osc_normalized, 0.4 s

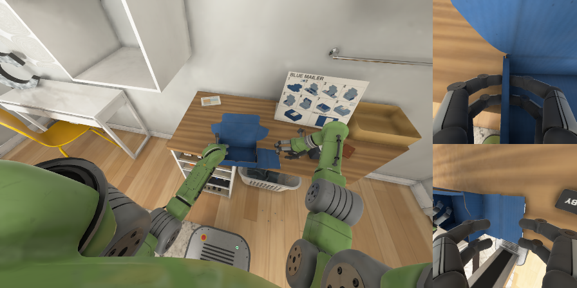R 586 -240 70, 6 53 -85, 15 -84 -52, 43, tips 18 -30 131, 18 29 131, -18 30 131, -18 -29 131. L 571 93 32, 67 8 -74, 13 -99 1, 4, tips 18 11 130, 18 -10 130, -18 -10 130, -18 10 130. Base. Camera 104 -32 726, 57 17 -81, 24 -97 -3

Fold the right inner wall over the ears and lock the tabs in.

[0.005, -0.004, -0.238, -0.012, 0.000, 0.003, 0.31, 0.000, 0.000, 0.000, 0.000, 0.000, 0.000, 0.000, 0.000, 0.000, 0.000, 0.000, 0.000, -0.004, 0.018, 0.000, -0.125, -0.018, -0.002, 1.00, 0.000, 0.000, 0.000, 0.000, 0.000, 0.000, 0.000, 0.000, 0.000, 0.000, 0.000, 0.000, 0.000, 0.000, 0.000]
